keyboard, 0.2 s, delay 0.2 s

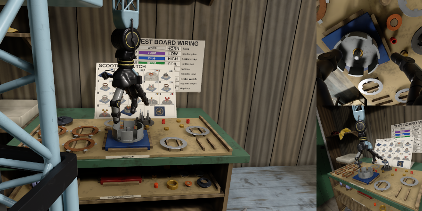R -116 287 875, 0 100 1, 39 -1 92, 97, tips 0 -66 176, 30 125 157, 0 54 178, -30 125 157. Camera 405, 1 28 96, 100 -4 0

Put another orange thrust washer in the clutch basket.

> a5 w14 q12 x31 thumb 0 5 0 middle 0 -7 0
